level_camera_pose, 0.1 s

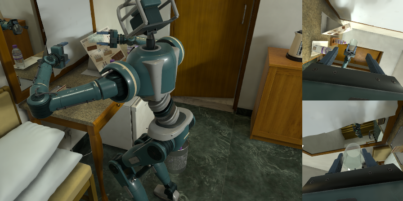R -341 494 1570, -98 -12 -19, -11 99 -3, 57. L -466 485 1298, 14 8 99, 5 -100 7, 85. Base. Camera 1580, 0 53 85, 100 0 0
R415624642402488481489599497057 L384621574514508599505400507085 B500500500

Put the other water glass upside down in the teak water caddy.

R415623642402488482489599497046 B500500559
